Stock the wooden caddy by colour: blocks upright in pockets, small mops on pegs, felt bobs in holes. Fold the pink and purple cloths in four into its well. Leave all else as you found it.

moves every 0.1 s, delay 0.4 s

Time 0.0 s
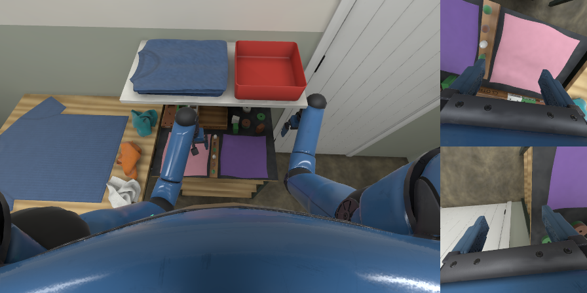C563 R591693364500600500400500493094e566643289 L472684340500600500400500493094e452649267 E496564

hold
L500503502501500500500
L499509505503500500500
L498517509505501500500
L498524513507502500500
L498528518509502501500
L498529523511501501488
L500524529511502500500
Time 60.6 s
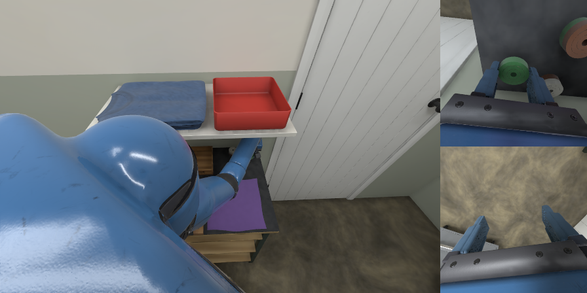C546 R659698228500600500438500578094e583648206 L543683414501598518400500505049e506635332 E552546

L453498494500498501500
L453497494499498501500
L454497493499497500500
L454497493
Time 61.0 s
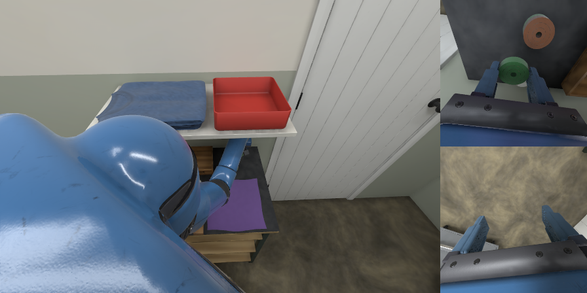C546 R659698228500600500438500578094e583648206 L526677411501598518400501503049e497640328 E552546

L453497494500498501500
L453497495500498501500
L453498496500498500500
L454499496500498500500
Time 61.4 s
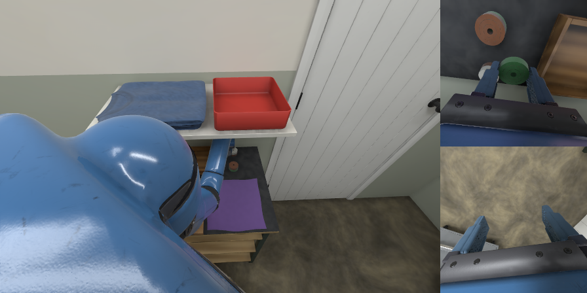C546 R659698228500600500438500578094e583648206 L505676408501598518400501499049e489644324 E552546

L454498497
L453498499
L453499500
L453499500
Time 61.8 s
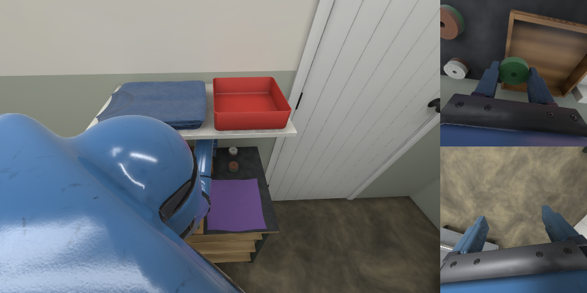C546 R659698228500600500438500578094e583648206 L485675406500598518400501497049e481646321 E552546

L453500500
L454500500
L454499501
L453499501
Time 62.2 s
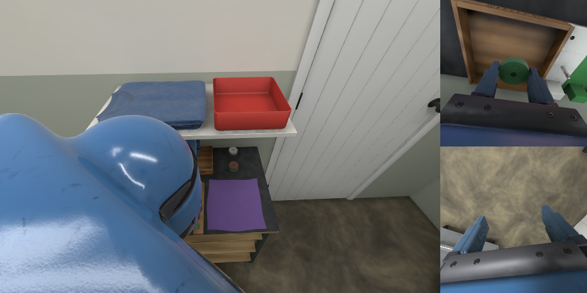C546 R659698228500600500438500578094e583648206 L464675405500598518400501496049e474646321 E552546

L454500500
L460500500
L467501500
L476503500
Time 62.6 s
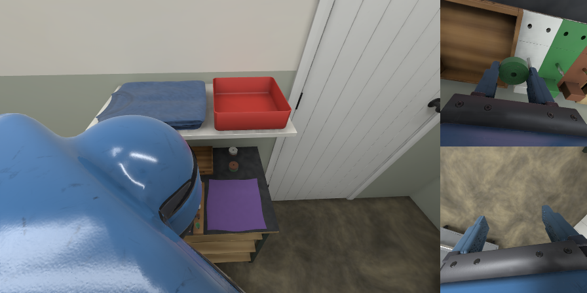C546 R659698228500600500438500578094e583648206 L444675405500598518400501496049e466644323 E552546

L484504500
L492502500
hold
L500500499
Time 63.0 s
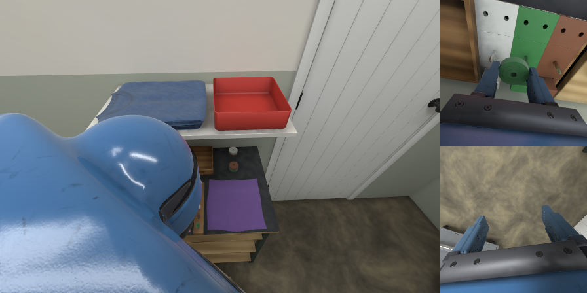C546 R659698228500600500438500578094e583648206 L426675405500598518400501496049e458641326 E552546

hold
L500500500
L500501500
L500503499500500501500
L500504499
